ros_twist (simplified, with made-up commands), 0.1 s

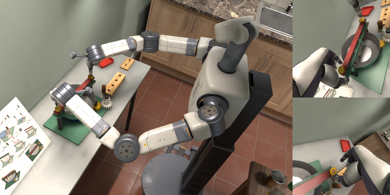R 671 -85 235, 0 0 -100, 40 -92 0, 26, tips 15 18 124, 15 75 125, 7 43 74, -10 40 66, -22 39 59. L 692 185 233, 0 0 -100, -60 80 0, 27, tips 15 -18 125, 15 -76 125, 7 -44 74, -10 -41 66, -21 -39 59. Base. Camera 313 908 1227, 2 -68 -74, -96 -22 17

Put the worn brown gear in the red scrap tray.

right_twist: {linear: {x: 0.000, y: 0.000, z: 0.000}, angular: {x: 0.00, y: 0.00, z: 0.00}}
right_gripper: {position: 0.026}
right_thumb: {thumb_x: 0.000, thumb_y: 0.000, thumb_z: 0.000}
right_index: {index_x: 0.000, index_y: 0.000, index_z: 0.000}
right_middle: {middle_x: 0.000, middle_y: 0.000, middle_z: 0.000}
right_ring: {ring_x: 0.000, ring_y: 0.000, ring_z: 0.000}
right_little: {little_x: 0.000, little_y: 0.000, little_z: 0.000}
left_twist: {linear: {x: 0.000, y: 0.000, z: 0.000}, angular: {x: 0.00, y: 0.00, z: 0.00}}
left_gripper: {position: 0.027}
left_thumb: {thumb_x: 0.000, thumb_y: 0.000, thumb_z: 0.000}
left_index: {index_x: 0.000, index_y: 0.000, index_z: 0.000}
left_middle: {middle_x: 0.000, middle_y: 0.000, middle_z: 0.000}
left_ring: {ring_x: 0.000, ring_y: 0.000, ring_z: 0.000}
left_little: {little_x: 0.000, little_y: 0.000, little_z: 0.000}
cmd_vel: {linear: {x: 0.000, y: 0.000}, angular: {z: 0.00}}
